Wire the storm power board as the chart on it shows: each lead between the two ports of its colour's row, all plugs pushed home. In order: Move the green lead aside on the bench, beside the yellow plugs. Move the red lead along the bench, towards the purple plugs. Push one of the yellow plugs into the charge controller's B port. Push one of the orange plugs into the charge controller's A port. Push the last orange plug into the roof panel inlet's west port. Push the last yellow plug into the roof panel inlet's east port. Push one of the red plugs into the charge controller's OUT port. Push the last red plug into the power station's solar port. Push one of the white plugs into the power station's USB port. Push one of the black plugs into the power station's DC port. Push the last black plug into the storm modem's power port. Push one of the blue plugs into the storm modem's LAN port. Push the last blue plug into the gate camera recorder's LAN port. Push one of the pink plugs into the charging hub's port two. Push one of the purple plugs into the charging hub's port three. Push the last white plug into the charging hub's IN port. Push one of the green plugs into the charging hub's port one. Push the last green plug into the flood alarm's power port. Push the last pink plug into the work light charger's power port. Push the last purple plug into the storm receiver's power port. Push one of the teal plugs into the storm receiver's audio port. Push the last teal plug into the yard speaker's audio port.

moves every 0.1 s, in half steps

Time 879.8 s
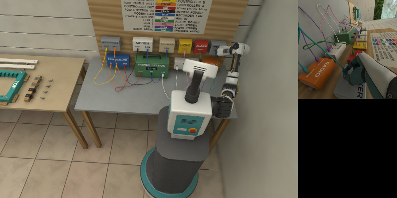C553 R637766565498572569400500497000t516539623i516556625m507545563r490543556l478541551e637765471

R494498508
R496496512500498500500
R496496514
R498494518
R498494520502500499500
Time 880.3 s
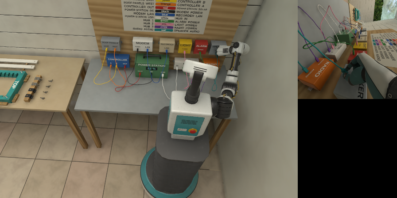C553 R637766566497573568400500495000t517539623i517557626m507545563r490543556l478541551e636763473

R500494523
R498498518500498500500
hold
hold
hold
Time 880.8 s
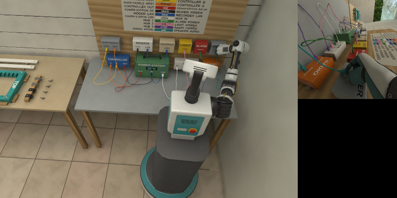C553 R637766569496573569400500494000t514539623i516557626m507545563r490543556l478541551e635761475

hold
hold
hold
R496496495502504499500t503525488i505470485
R494496489502508499500t502521491i504474488
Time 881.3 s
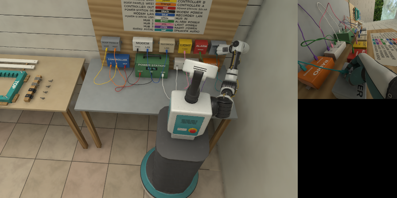C553 R637766569497572569400500496000t514538623i517558626m507545563r490543556l478541551e635762474

R494498483t502519493i503477490
R493498479t503515495i503481493
R497496478t504508498i500489496
R497494478t506506498i497493497
R497496480500502500500t506507498l500500501
